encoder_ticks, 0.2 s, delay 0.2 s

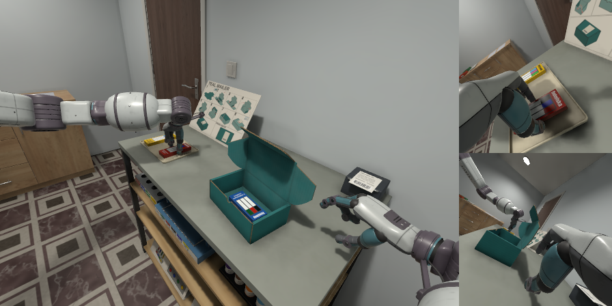R joints 72 41 -45 54 137 -75 -90, 834 -280 100, 14 65 -75, 16 73 67, 45, tips 21 13 153, 21 103 155, 9 54 93. L joints 75 44 -59 82 32 -108 115, 779 447 24, 1 0 -100, 0 -100 0, 29, tips 21 -23 153, 22 -92 154, 9 -54 86. Torso joints 499. Base. Camera 346 -378 509, 61 63 -48, 74 -67 5
2871,2513,1532,2663,3606,1199,1022,45,21,13,153,21,103,155,9,54,93,2901,2554,1382,2979,2408,816,3351,29,21,-23,153,22,-92,154,9,-54,86,499,0,0,2048

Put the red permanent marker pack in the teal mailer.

2870,2515,1533,2666,3607,1199,1022,45,21,13,153,21,104,155,9,54,93,2917,2566,1393,3017,2415,788,3327,15,21,-33,152,23,-82,153,9,-54,80,499,0,0,2048
